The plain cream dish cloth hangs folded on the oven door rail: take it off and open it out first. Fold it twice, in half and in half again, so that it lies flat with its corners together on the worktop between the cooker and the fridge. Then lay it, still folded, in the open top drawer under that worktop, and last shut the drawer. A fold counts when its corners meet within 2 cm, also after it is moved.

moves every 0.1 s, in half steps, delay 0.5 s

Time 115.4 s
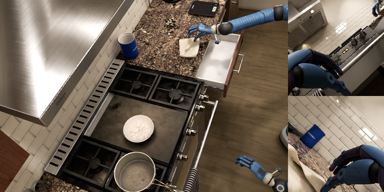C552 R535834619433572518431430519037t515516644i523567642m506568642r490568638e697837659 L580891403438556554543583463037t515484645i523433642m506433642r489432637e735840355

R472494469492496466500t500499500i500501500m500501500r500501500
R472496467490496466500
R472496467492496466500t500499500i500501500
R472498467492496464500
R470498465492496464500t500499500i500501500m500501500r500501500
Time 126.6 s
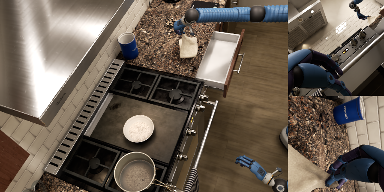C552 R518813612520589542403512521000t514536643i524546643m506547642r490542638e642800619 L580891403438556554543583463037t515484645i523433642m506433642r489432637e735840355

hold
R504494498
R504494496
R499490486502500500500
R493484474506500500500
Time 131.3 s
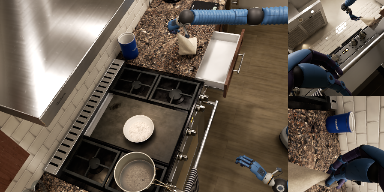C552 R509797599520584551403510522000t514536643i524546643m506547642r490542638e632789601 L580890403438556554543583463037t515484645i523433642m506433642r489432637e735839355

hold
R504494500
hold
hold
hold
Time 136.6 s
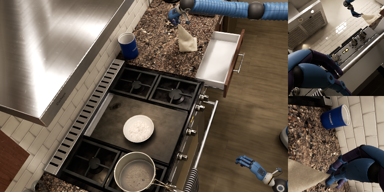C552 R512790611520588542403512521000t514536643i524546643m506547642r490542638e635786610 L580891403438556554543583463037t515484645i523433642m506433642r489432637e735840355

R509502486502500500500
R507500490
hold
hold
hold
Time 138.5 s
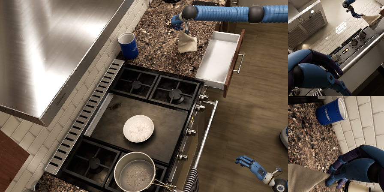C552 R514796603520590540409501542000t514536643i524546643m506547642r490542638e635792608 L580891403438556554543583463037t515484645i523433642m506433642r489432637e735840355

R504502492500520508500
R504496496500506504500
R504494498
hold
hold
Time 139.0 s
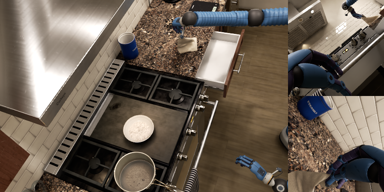C552 R514800599516593533426489566000t514536643i524546643m506547642r490542638e634795604 L580890403438556554543583463037t515484645i523433642m506433642r489432637e735839355

hold
R501490488504494498500
R499486476508486496500
R496484470508482496500
R497486472508484498500
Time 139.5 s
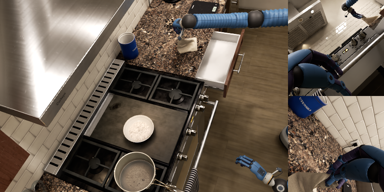C552 R514801598515594532432486572000t514536643i524546643m506547642r490542638e634796602 L580890403438556554543583463037t515484645i523433642m506433642r489432637e735839355

R497490476508488498500
R499494476506492498500
R499496476504496500500
R499498476504498500500
R501500476504500500500
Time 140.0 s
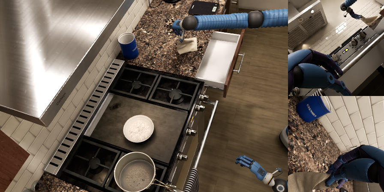C552 R513799593514592538425485565000t514536643i524546643m506547642r490542638e633795600 L580891403438556554543583463037t515484645i523433642m506433642r489432637e735839355

R501500476504500500500
R501500478504500500500
R501500480504500500500
R501498486
hold
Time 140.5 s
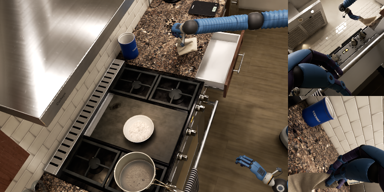C552 R511799587513589543422483560000t514536643i524546643m506547642r490542638e632795597 L580890403438556554543583463037t515484645i523433642m506433642r489432637e735839355

hold
hold
hold
hold
R503504474496500500500e495496480
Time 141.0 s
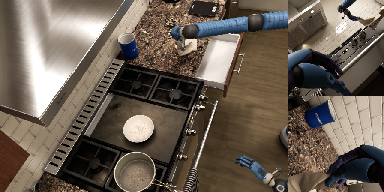C552 R511801583513588545422481559000t514536643i524546643m506547642r490542638e631795593 L580891403438556554543583463037t515484645i523433642m506433642r489432637e735839355

R501514450490500501500
R503518440488500503500
R503518442488500503500
R503524446484500501500
R503528450480500501500
R504534454478500501500
R504538458476500501500
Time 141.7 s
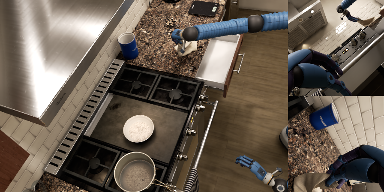C552 R510803576513590541422484560000t514536643i524546643m506547642r490542638e630795591 L580891403438556554543583463037t515484645i523433642m506433642r489432637e735840355

R504538466476500501500
R507540472476500503500
R507540480478500503500
R507544490480500501500
R508544496482500501500
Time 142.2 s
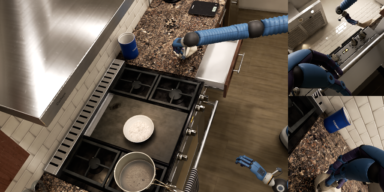C552 R510812561512596525422493562000t514536643i524546643m506547642r490542638e630800584 L580890403438556554543583463037t515484645i523433642m506433642r489432637e735840355

R510544497482500501500e510530509
R510544495482502501500
R508540498484502503500
R506524498490500503500t502511500i498495497m500499498r499506500
Rt501495501i499508499m500509499r500511500
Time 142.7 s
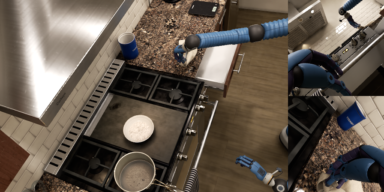C552 R511825555511599505422505562000t514536643i524546643m506547643r490542638e632810585 L580890403438556554543583463037t515484645i523433642m506433642r489432637e735840355

Rt501484501i500516500m500513499r500524502
Rt501480500i499517499m499515499r500517500
Rt500487500i500511500m500510501
Rm500504501r500502499
Rt500499500
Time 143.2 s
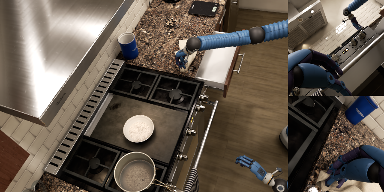C552 R512835553509599492422512561000t514536644i524547643m506549643r489545638e636818588 L580891403438556554543583463037t515484645i523433642m506433642r489432637e735840355

R504490502500502500500t500498500i500502500m500501500r500503500
R509462510496514504500t500496500i500504500m500504500r500505500
R513432519494526508500t500499500i500501500m500502500r500502500
R517422525493532510500t500497500i500503500m500504500r500503500
R518430533495534510500t500495500i500505500m500505500r500505500
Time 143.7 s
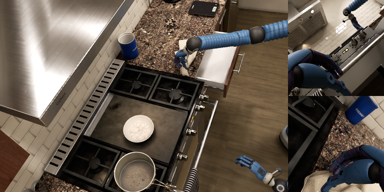C552 R512835553509599493422512561032t515518644i523565642m506565642r489564638e636818588 L580891403438556554543583463037t515484645i523433642m506433642r489432637e735840355

R519448553496536506500
R520466573498538504500
R523482589500538502500e506492534
R523490595502538500500e508492536
R523490599502540500500e508492532
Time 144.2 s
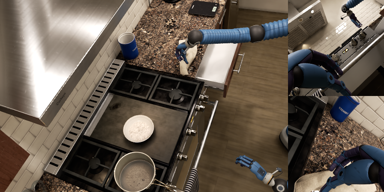C552 R514824557502599488432511573037t515515644i523567642m506568642r489568638e636816590 L580890403438556554543583463037t515484645i523433642m506433642r489432637e735840355

R523490595502538500500e507494528
R520490587502534500500e505492524
R518492577500532502500e506484530
R518492575500532502500e511448568
R520496585502534500500e517418593
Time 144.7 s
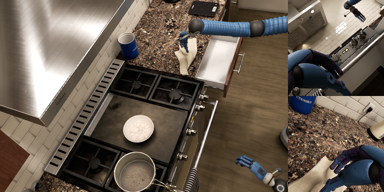C552 R519817580493599487465510593047t515510644i523572642m506573642r489573638e638815599 L580890403438556554543583463037t515484645i523433642m506433642r489432637e735840355

R521506591502530500500e520426585
R518520581500516500500e523464559
R514530569e522496539
R511540566
R509534552
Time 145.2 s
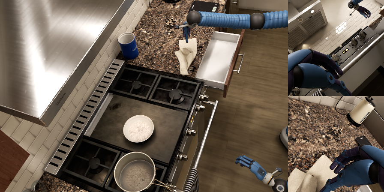C552 R523816600489599490493509599047t515510644i523572642m506573642r489573638e641810612 L579890403438556554543583463037t515484645i523433642m506433642r489432637e735839355

R505514524
hold
R504494498
hold
R502508500502500500500t500502500i500497500m500497500r500497500
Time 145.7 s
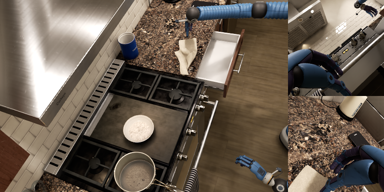C552 R527824624488599493507508599047t515510644i523573642m506573642r489573638e648801630 L580891403438556554543583463037t515484645i523433642m506433642r489432637e735840355

R496534504508500500500i500498500m500498499
R492554504512500499500t500507501i500496499m500497499r500496500
R492558504514500499500t500501500i500498500m500497500
R494546502512500501500i500499500m500500501
R500530500t500506500i500496499m500498499
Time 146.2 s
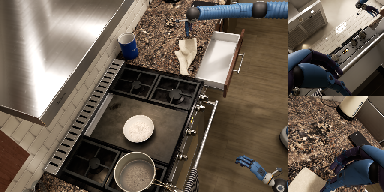C552 R527826626488599493507508599047t515510644i523573642m506573642r489573638e650802632 L580891403438556554543583463037t515484645i523433642m506433642r489432637e735840355

R504520500t500500499i500499500m500499500
R504514500t500501500
R502510498t500506501i500497500m500497500r500497500
R502504496t500502500i500498500m500498500
Rt500504500i500496500m500495500r500495500
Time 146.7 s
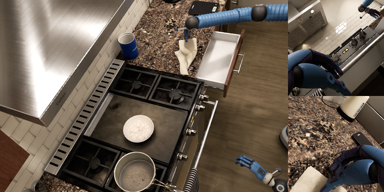C552 R524839628488599502507499600040t515514645i523569642m506569642r489569638e649807630 L580891403438556554543583463037t515484645i523433642m506433642r489432637e735840355

R502502496i500499500m500499500r500495500
R502500496t500501500i500500501r500498500
R502500496t500503500i500498500m500497500r500497500
R502500496t500505500i500496500m500495500r500495500
R504500494i500495500
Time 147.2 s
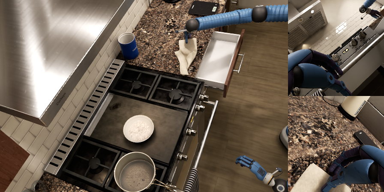C552 R524843627488599502507499600032t515518645i523565642m506566642r489566638e650809629 L580890403438556554543583463037t515484645i523433642m506433642r489432637e735840355

R504500494t501505500i500496500m500495500r500495500
Rt501505500i500495500m500495500e491498490
R502500496t500505500i500495500m500495500r500495500
Rt500505500i500495500m500495500
R502500496t500505500i500495500m500495500r500494499
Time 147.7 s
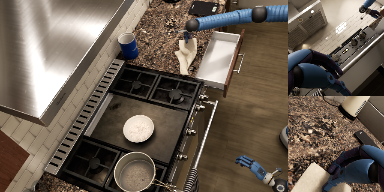C552 R524843626488599502507499600024t514522644i523561642m506560642r489559638e650809629 L580890403438556554543583463037t515484645i523433642m506433642r489432637e735840355

R504500496t501505500i500495500m500495500r500494499
Rt501505500i500495500m500495500r500494500
R502498498t500505500i500495500m500495500r500495500
Rt500505500i500495500m500495500r500495500
Rt500505500i500495500m500495500r500496500
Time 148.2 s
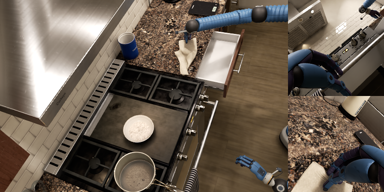C552 R524843625488599502507499600012t514526644i523553642m506553642r489552638e649809629 L580890403438556554543583463037t515484645i523433642m506433642r489432637e735840355

Ri500495500m500495500
Rt501507500i499497498m500498498
R504500500t501515499i498494496m499496497
Rt502523498i497490495m499494496
R504492500i497490495
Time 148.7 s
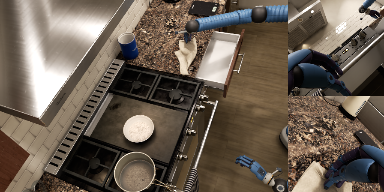C552 R524843625488599502507499600001t514529644i523546643m506546643r489543637e649809628 L580890403438556554543583463037t515484645i523433642m506433642r489432637e735840355

R504474496
R502456492m500493497
R503444488
R503442484
R501440480
R501440476e481474481
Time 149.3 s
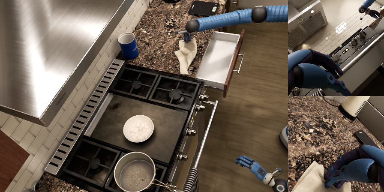C552 R524842625488599502507498600000t513533644i524543642m506545642r489542638e649809628 L580891403438556554543583463037t515484645i523433642m506433642r489432637e735840355

R501440474
R503448480
R503470488
hold
R502496500
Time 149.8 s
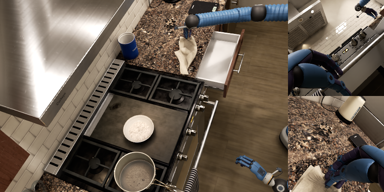C552 R524830621488599502507498600000t513533644i523543642m506545643r489542638e647804627 L580890403438556554543583463037t515484645i523433642m506433642r489432637e735840355

hold
hold
hold
R504522508
R505550518
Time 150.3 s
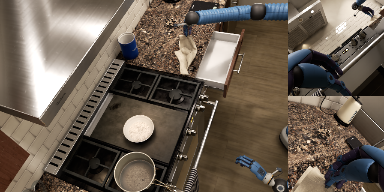C552 R524821617488599503507498600000t513533644i523543642m506545643r489542638e645800625 L580890403438556554543583463037t515484645i523433642m506433642r489432637e735840355

R505562524
R503558522
R505550516
R505538510
R504532506e498510494
R504528504e498508494
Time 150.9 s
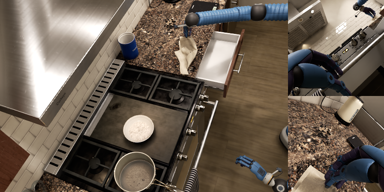C552 R524827619488599503507498600000t513533644i523543642m506545643r489542638e646803626 L580891403438556554543583463037t515484645i523433642m506433642r489432637e735840355

R504516506t503514499i498495497m500497497r500503500
R504504508t502507500i499501499m500501499r500505500
R503498510t502498500i500509500m500507499r500509500
R503498510t501500500i500505501m500503500r500506500
R503498510t501496500i500507500m500506500r500507500
